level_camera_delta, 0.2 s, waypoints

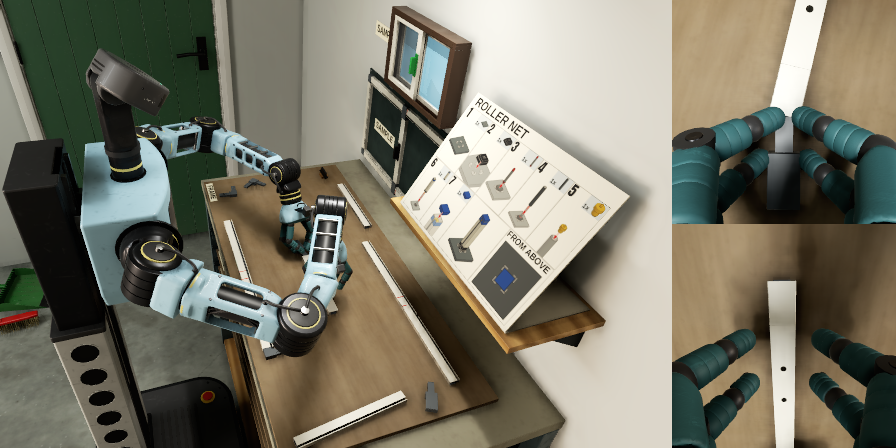R 25 862 917, 1 100 0, -94 1 -34, 38, tips 19 -27 131, 19 27 131, -19 27 131, -19 -27 131. L -45 901 1096, 26 88 -39, -83 0 -55, 4, tips 19 13 128, 19 -7 127, -19 -18 131, -19 18 130. Base. Camera 937, 3 60 80, 100 -6 0

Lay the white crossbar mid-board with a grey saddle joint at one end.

R500500500500500500500t500500500i500500500m500500500r500500500 L499501499500504500499i500500500m500511496r500489496 B500500500
